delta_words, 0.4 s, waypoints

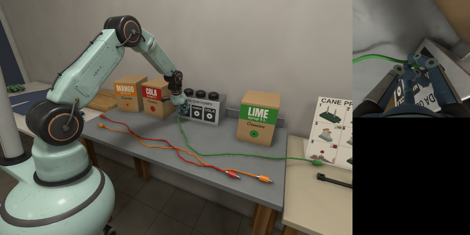R 22 469 1018, 17 94 30, 46 -34 82, 19, tips 0 28 103, 7 -5 144, -15 -3 147. Base. Camera 532, -1 44 90, 100 2 0

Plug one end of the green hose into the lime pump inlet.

R left 5 near 10 tipaway 0 close 16t500500497i490503496m508509499 B500500500
